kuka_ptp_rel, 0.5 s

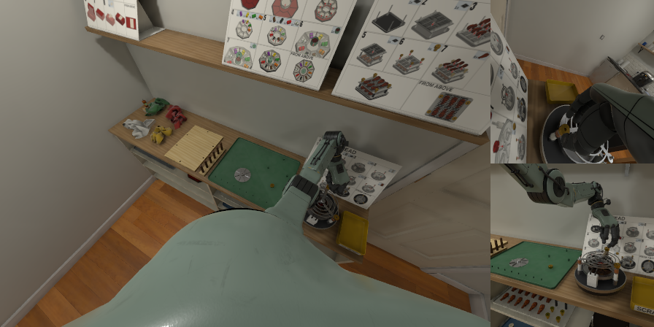R joints 43 45 47 -33 -110 116, 447 -497 1035, 0 0 -100, -96 -26 0, 32, tips 20 30 149, 31 82 150, 9 82 150, -13 48 79. Torso joints 839. Base. Camera 101 -7 1807, 56 -5 -83, -10 -100 0

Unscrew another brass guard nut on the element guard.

PTP_REL {A1 -0.07, A2 0.18, A3 -1.93, A4 0.34, A5 1.43, A6 1.06}
GRIP(32.7)
